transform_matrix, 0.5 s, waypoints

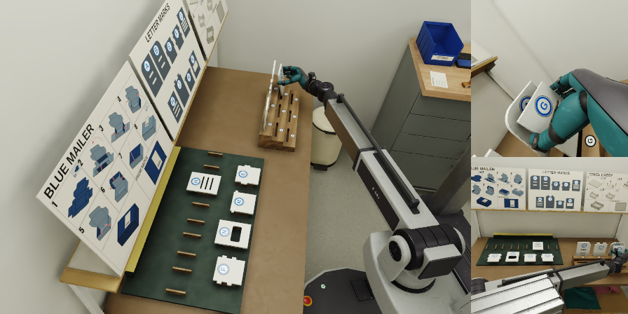R 185 -945 153, 89 -38 -25, -38 -92 7, 84, tips 15 0 122, 21 100 120, 4 98 123, -12 98 120, -28 95 102. Base. Camera 676 371 1139, -14 -65 -75, -98 18 3
matrix: 0.258 -0.378 0.889 0.185 -0.038 -0.923 -0.382 -0.945 0.965 0.065 -0.252 0.153; gripper: 0.084; thumb: 0.015 0.000 0.122; index: 0.021 0.100 0.120; middle: 0.004 0.098 0.123; ring: -0.012 0.098 0.120; little: -0.028 0.095 0.102
base: 0.000 0.000 0.000

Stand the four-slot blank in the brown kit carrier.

matrix: 0.273 -0.370 0.888 0.188 -0.012 -0.924 -0.381 -0.940 0.962 0.093 -0.257 0.136; gripper: 0.070; thumb: 0.016 0.014 0.122; index: 0.021 0.096 0.121; middle: 0.004 0.091 0.123; ring: -0.011 0.096 0.120
